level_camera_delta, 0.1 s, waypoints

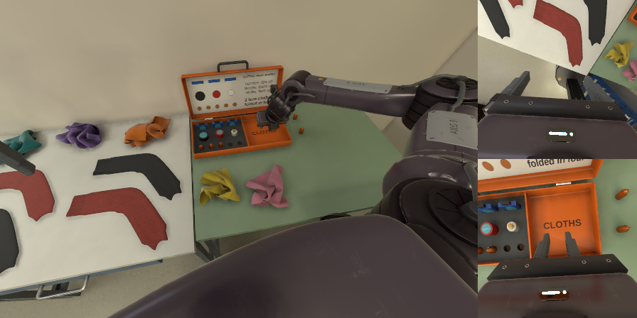R 114 541 560, -8 87 49, 99 0 17, 30. L -415 261 141, 1 100 0, 89 0 45, 110. Base. Head -26 54. Camera 638, 0 81 58, 100 0 0

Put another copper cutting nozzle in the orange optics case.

R624500533500505500500 L500500500500500500500 B500500500 E502499
